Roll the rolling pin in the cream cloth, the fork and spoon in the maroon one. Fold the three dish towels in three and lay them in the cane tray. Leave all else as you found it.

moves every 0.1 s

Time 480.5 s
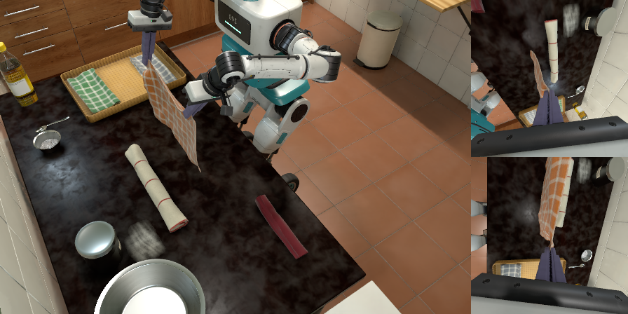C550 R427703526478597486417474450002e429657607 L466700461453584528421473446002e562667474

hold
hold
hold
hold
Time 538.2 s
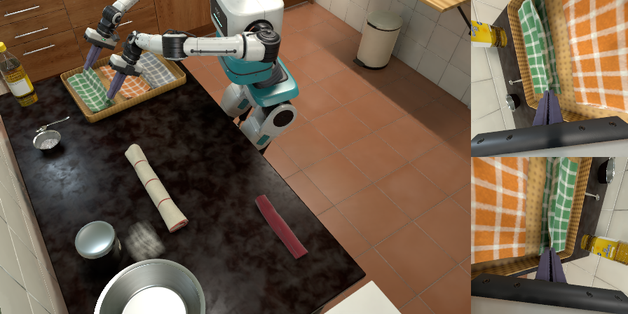C550 R337774611447577463437436457003e419706692 L371774564447576463563565543002e451693535

R505512504 L505513504e500504503
R503507502 L503509502
hold
hold
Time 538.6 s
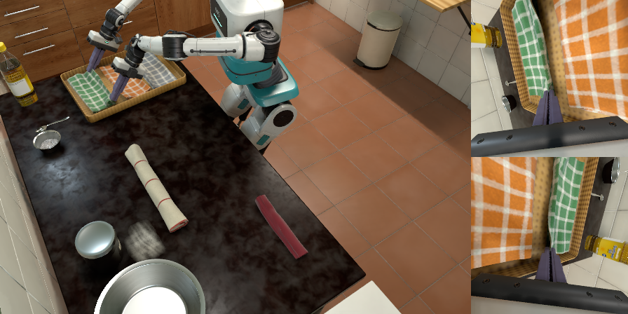C550 R338777612447577463437436457003e420708693 L373777565447576463563565543002e451694537

R499500500
hold
hold
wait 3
R502500502e501495503 L503500501
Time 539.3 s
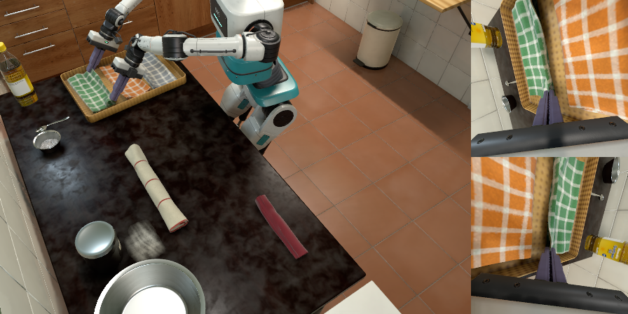C550 R338777612447577463437436457003e420708693 L373777565447576463563565543002e451694537

R505501504e502496505 L506500503
R506500505501500501500 L506500504501500499500
R505500504 L506500503
R503501503
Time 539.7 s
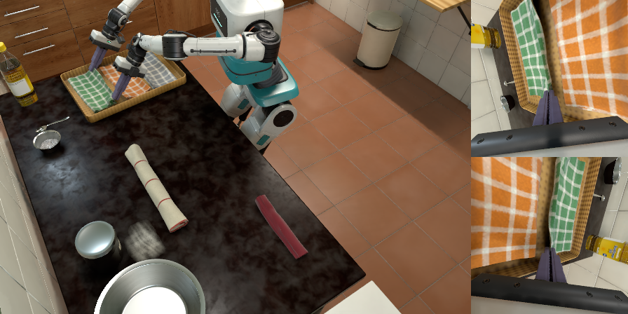C550 R340777613447576464437436456003e421706695 L375777567447577464563564544002e451693536

L501500500
hold
hold
hold
R500498501501500498517 L501499501501499499518
